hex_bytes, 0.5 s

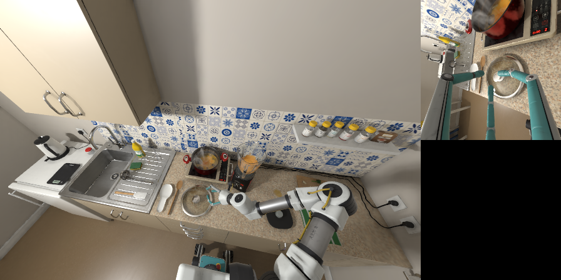R -9 911 380, -57 68 47, 48 73 -48, 38, tips 0 -25 199, 22 13 199, -22 13 199. Base. Camera 2034, 0 73 68, 100 0 0

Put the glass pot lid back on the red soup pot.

715B82B61A436B16ACC7E800800800800800800800800800800800800
